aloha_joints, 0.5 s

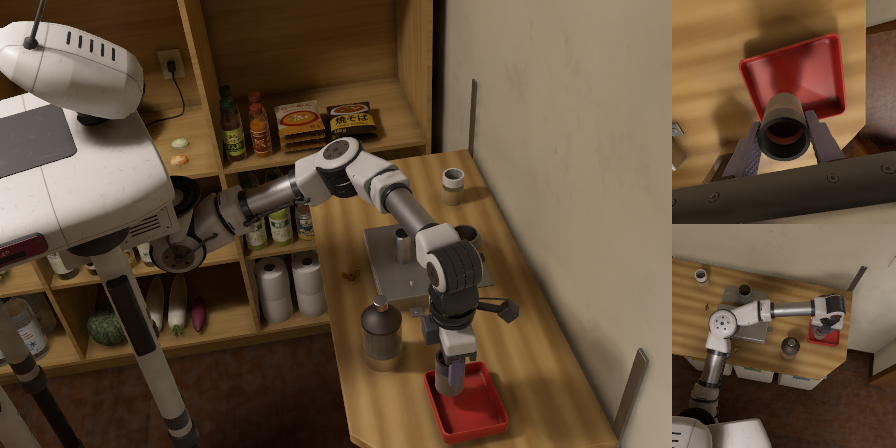R joints 15 110 88 79 71 96 102, 553 -483 93, 0 0 -100, -31 -95 0, 47. Torso joints 575. Base. Camera 143 -1059 1007, 29 70 -65, 89 -44 -8
[0.268, 1.919, 1.533, 1.383, 1.237, 1.669, 1.787, 0.43, 0.575, 0.000, 0.000, 0.000]

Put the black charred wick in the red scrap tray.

[0.256, 1.876, 1.564, 1.429, 1.272, 1.620, 1.769, 0.34, 0.575, 0.000, 0.000, 0.000]
